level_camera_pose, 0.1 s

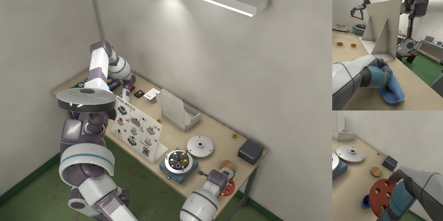R 251 1480 832, 0 100 1, 65 0 76, 119, tips 21 -11 152, 30 129 154, 6 128 155. L -453 1620 1580, -66 66 -37, -49 0 87, 0, tips 44 -96 117, 41 -137 149, 7 -50 80. Base. Camera 2440, -3 72 69, 100 4 0
R563870458500600501565500576119t500500500i500500500m500500500 L387905645434566463451500587000t500500500i500500500m500500500 B500500500

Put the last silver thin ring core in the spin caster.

R563870458500600500565500576105t499508501i499489503m499495500 L387905646434566463451500587000i499501500m500501501
